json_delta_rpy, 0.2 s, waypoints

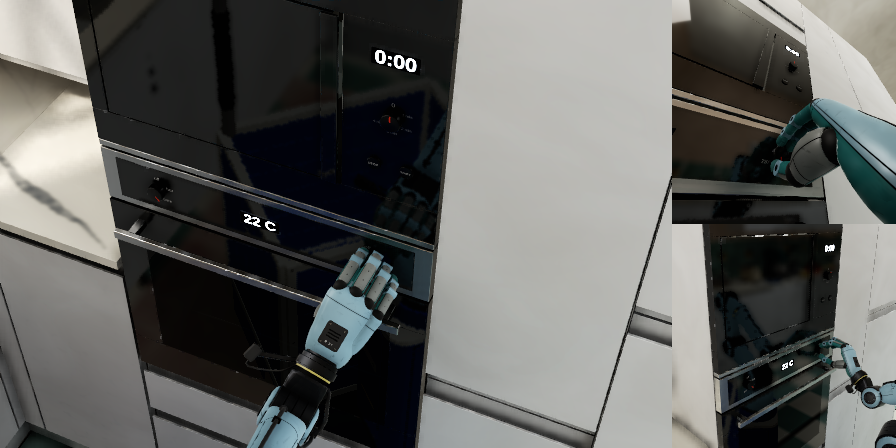R 490 236 1098, 68 73 -9, 30 -16 94, 23, tips 18 36 148, 25 76 148, 5 77 148, -15 74 145, -33 76 130. Camera 25 -856 2391, 25 66 -71, 93 -36 0

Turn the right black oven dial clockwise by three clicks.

{"arm": {"position": {"x": 1.3, "y": 1.2, "z": 0.2}, "rotation": {"roll": 6.0, "pitch": 6.1, "yaw": -0.2}, "grip": 0.07, "thumb": {"thumb_x": 1.4, "thumb_y": 5.3, "thumb_z": -1.3}, "index": {"index_x": 0.0, "index_y": -0.3, "index_z": 0.0}, "middle": {"middle_x": 0.0, "middle_y": -0.6, "middle_z": -0.2}, "ring": {"ring_x": 0.0, "ring_y": 0.5, "ring_z": 0.0}, "little": {"little_x": 0.1, "little_y": -0.3, "little_z": 0.0}}}
